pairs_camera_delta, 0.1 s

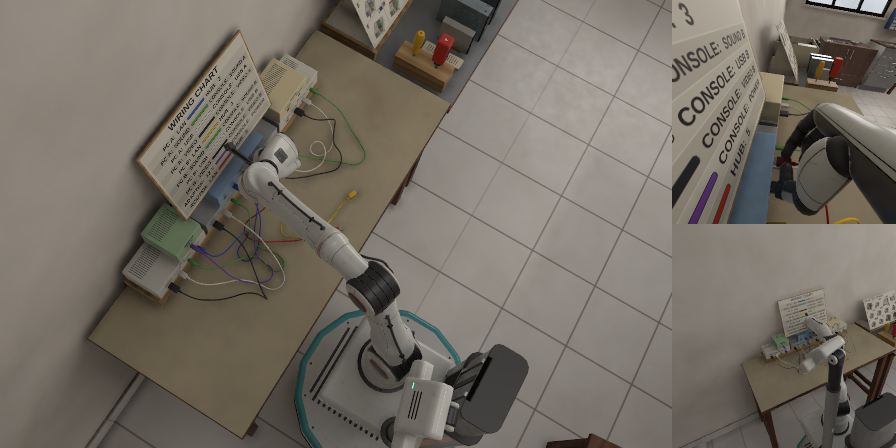R -210 -205 2022, -37 1 93, 70 -65 29, 0, tips 19 53 153, 26 82 157, 9 64 89, -14 61 79, -31 59 72. Base. Camera 1973, 6 -33 -94

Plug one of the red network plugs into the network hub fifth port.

position x=-7 y=-3 z=+2 rotation rx=-0.1 ry=+1.3 rz=+1.4 thumb thumb_x=+9 thumb_y=+28 thumb_z=-16 index index_x=+6 index_y=-28 index_z=-20 middle middle_x=+0 middle_y=+0 middle_z=+0 ring ring_x=+0 ring_y=+0 ring_z=-1 little little_x=+1 little_y=+0 little_z=+0 | base forward=+0 left=+0 turn_left=+0.0
